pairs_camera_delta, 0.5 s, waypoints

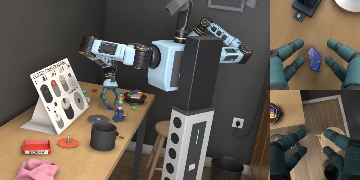R 318 -270 2336, -59 69 43, 38 -23 89, 29, tips 19 -23 131, 19 22 131, -19 23 131, -19 -23 131. L -137 70 2034, 6 97 -24, -95 -2 -31, 39, tips 19 28 131, 19 -27 131, -19 -27 131, -19 27 131. Base. Camera 719, 12 -95 -29

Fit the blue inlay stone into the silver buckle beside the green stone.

R: position x=+0 y=+0 z=+0 rotation rx=+0.0 ry=+0.0 rz=+0.0 grip=+1 index index_x=+0 index_y=+1 index_z=+0 middle middle_x=+0 middle_y=+0 middle_z=+0 ring ring_x=+0 ring_y=+0 ring_z=+0 | L: position x=-2 y=+18 z=+5 rotation rx=+0.2 ry=+0.1 rz=+0.0 grip=-1 thumb thumb_x=+0 thumb_y=-1 thumb_z=+0 index index_x=+0 index_y=-1 index_z=+0 middle middle_x=+0 middle_y=+0 middle_z=+1 ring ring_x=+0 ring_y=+0 ring_z=+1 | base forward=+0 left=+0 turn_left=+0.0
